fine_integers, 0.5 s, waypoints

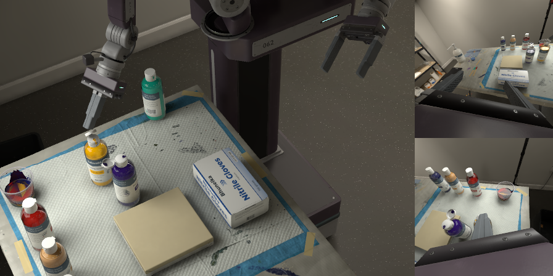R 67 -630 972, 29 -62 -73, -91 -42 0, 0. L 388 -45 1135, 40 -79 -46, -88 -19 -43, 110. Camera 1376 -936 2306, -60 31 -74, 49 87 -4
6674,-62983,97188,22002,-14018,8593,0,38808,-4548,113489,16967,-17639,14231,11000

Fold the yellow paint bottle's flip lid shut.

9254,-63293,95988,22007,-14006,8626,0,38841,-4577,113511,16961,-17628,14229,11000
